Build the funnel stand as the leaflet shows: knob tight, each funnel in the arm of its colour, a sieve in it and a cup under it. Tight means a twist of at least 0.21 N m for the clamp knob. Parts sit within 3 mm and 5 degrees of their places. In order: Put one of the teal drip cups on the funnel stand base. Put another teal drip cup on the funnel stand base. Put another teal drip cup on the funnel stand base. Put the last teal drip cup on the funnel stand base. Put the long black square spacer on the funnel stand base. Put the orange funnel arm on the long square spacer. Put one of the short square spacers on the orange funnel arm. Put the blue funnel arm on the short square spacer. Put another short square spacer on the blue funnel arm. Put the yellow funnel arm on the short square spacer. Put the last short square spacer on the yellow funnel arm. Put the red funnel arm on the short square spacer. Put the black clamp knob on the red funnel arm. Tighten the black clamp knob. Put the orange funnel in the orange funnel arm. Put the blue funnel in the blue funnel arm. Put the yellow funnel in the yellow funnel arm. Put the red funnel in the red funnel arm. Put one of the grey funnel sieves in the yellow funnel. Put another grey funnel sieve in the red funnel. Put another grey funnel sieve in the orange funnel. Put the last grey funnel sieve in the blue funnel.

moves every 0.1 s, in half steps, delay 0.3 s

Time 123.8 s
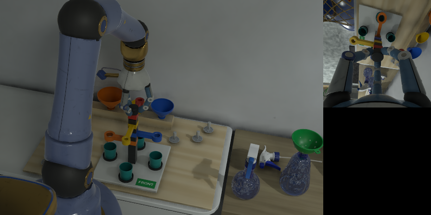C538 R496723534499600500559501581022t500481646i517508646m483511646e473618469

R504498500500610500500
R504498498500608498500
R504500498500608498500
R504500498500608500500
R504500498500608500500
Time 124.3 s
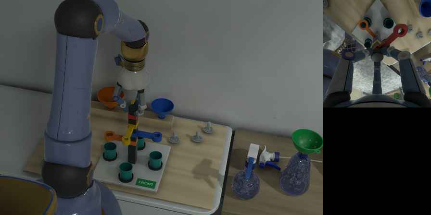C538 R496723535500600500599500488022t500481646i516509646m483510646e471618470

R504498498500608500500
R502500496500610500500t501519491i477494488m522484486
R502500496500610500500
R502500496500608500500
R500500498498608500500
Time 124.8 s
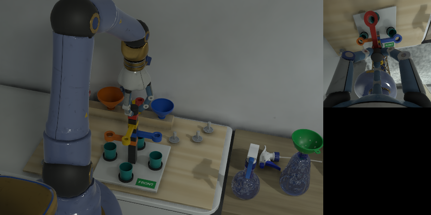C538 R496723535499600500554501416022t500481646i516509646m482510646e469618471

R500500498498586500500
R500500498500544500500t501519490i479491488m524487485
hold
Rt501516492i482491490m522489487
Rt501518490i480490488m525487485
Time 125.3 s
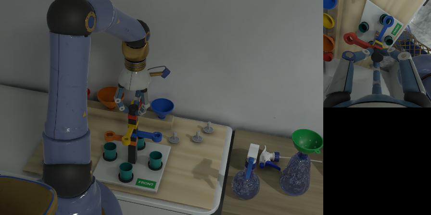C538 R496723535499600500470500405022t500482646i515511646m481509646e467618472

Rt500509496i489495495m513493494
Rt500500501i499500500m500499500
R498500498t500499500i501501500m499500500
Rt500499500i501501500m499501500
R496500498498476500500t500499499i501501500m499501500
